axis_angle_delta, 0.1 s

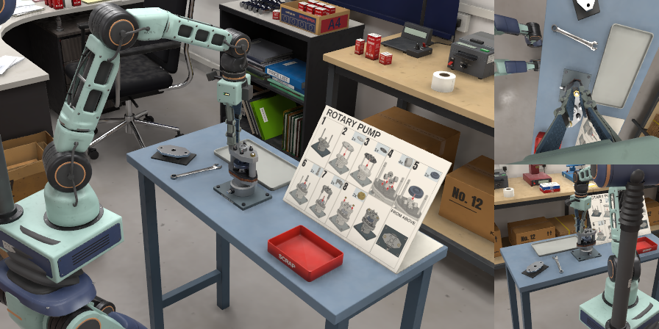R 483 -167 171, 0 1 -100, 97 23 0, 12. Base. Camera -782 -1147 981, 70 52 -49, 60 -80 2

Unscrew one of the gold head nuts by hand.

rotation: 0.00 0.00 1.00 10.7; gripper: 0.7
base: 0.0 0.0 0.0
